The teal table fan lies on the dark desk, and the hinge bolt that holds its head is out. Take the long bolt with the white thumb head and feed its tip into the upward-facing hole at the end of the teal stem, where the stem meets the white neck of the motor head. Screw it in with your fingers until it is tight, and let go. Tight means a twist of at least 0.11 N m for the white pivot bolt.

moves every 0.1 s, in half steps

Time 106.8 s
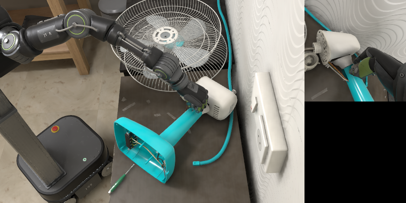C552 R506752432489599495597510477009t516534613i519567613m506550570r488546563l474544558e419678468

R498496501499508498500t501509497i501491498m500500499r500500499l500500499
R498498501500508500500t500499500i500499500m500500501r500500501l499500500
R498498501500506500500t500499500i500499500
R498498501497506499500t500504499i500501500m500500501
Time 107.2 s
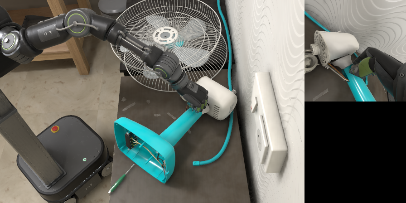C552 R506752432489599495595510472007t516534613i519565613m506550571r488546564l474544558e419679469

R498498501497508499500t501514495i501491498m500500498r500500498l501500499
R498498501497510499500t503524490i503481494l501500498
R498498501497528499500t503521492i503484495m500500497
R498496501495546498500t504522491i503483494m500500497r500500498l501500498
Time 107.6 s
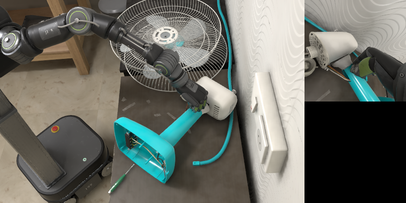C552 R506752432488599495591508458002t515538612i520562612m506550568r488546562l474544556e419680473

R498496501492556497500t504522490i503483494r500500498
R498498501492560497500m500500497r500500498l500500498
R497498499494560496500t505522490r500500498l500500498
R497498499494556496500
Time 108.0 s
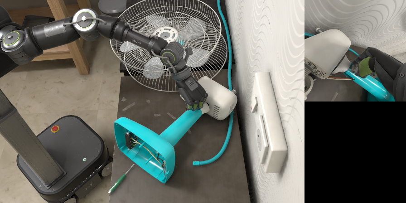C552 R506752432489599495567504426001t514539612i521561612m506550565r488546559l475544554e420690479

R497496499497536497500t506521491m500500498r500500498l500500498
hold
R497496499500504500500
Rt507521491m500500498r500500498l500500499
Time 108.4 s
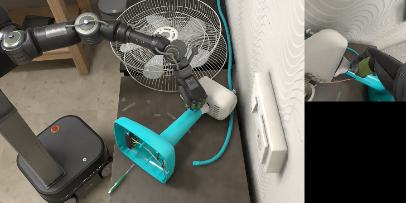C552 R506752432489599495558502418001t515539612i521561612m506550563r488546558l475544552e420694478

R497498499
hold
R497498499500502500500t503511496i500491497
R497498499499506498500t499500500i500499500m500500501r500500501
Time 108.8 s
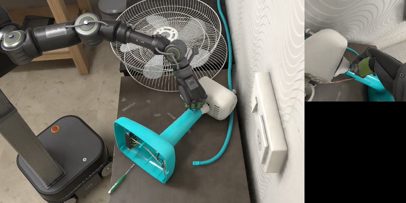C552 R506752432488599495557502418002t516538612i520562612m506550562r488546556l475544552e420694478

R497498499500492500500t499499500i500501500
R496498502503464503500t500499499i501501500
R498498501508442503500t500499499i500502500
R496498502508432503500t500498500i500504501e497446488
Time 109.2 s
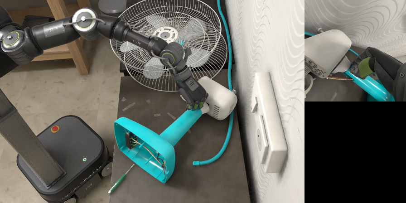C552 R506752432488599495576506436005t515535612i521562612m506550563r488546557l475544552e420689479

R496496500508432503500t500495500i498508501m500500503r500500502l500500501
R497496499508430503500t501494501i498510501m500500505r500499503l500500504
R498498501507442501500t501496501i498507501m500500505
R498498501504464500500i499503500m500500504r500499502
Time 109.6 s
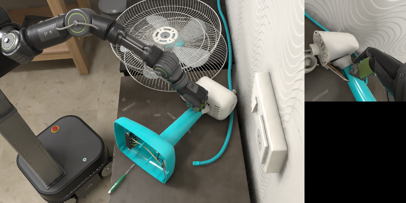C552 R506752432489599495595509471014t516530613i519570613m506550567r488545560l475544555e419679470

R499496503500484500500i499501500m500500503r500501503l500500503
R499496503r500501503
hold
hold
hold
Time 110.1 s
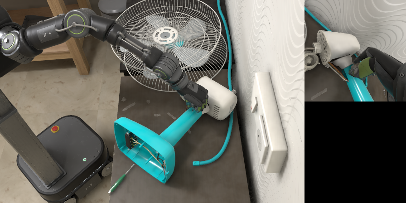C552 R506752432489599494597509478015t516529613i518571613m506550570r488546563l475544557e419678468

hold
R498498501500502500500t500503500i500497500
R497498499500506500500t500506500i501492499
R497498499500508500500i501494499
R496498502500508500500t500505500
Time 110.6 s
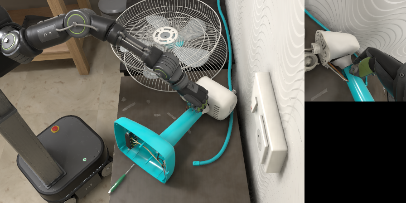C552 R506752432489599495596510474008t516534614i519565612m506550570r488546563l475544557e419678469

R496496502500506500500t500502500
R498496501500506500500t500500499i499502501
R498498501500508500500t500499500
R498498501497512499500
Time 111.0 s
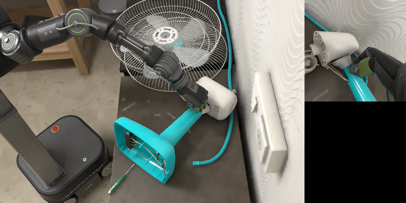C552 R506752432488599495595510470008t516534613i519566613m506550570r488546563l475544557e419679470

R498498501495528498500
R498498501495546498500i500499500
R498498501494556496500
R496498502492558497500i500498500
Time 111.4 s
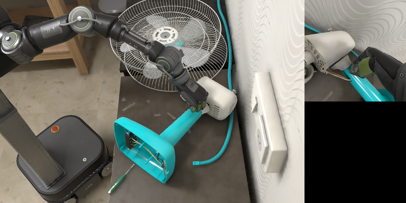C552 R506752432488599495583507445008t516533614i519566613m506550570r488546563l475544557e419685477

R496498502492560497500i501496499
R498498501494556496500t500503499i500499500
R497498499497536497500t501512496i501492498m500500499r500500499
Rt502520493i502484496m500500498r500500498l500500498
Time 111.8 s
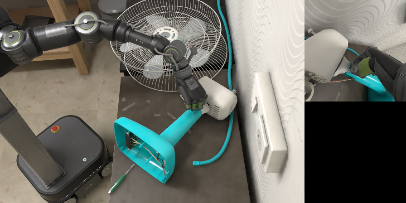C552 R506752432489599495559503419004t516536613i519563612m506550570r488546563l475544557e420693478

Rt503521492i503482495m500500497
R496496500500500500500t503516494i502487496r500500498
Rt503517493i502486496m500500497r500500498l500500498
Rt503516493i502488496r500500498
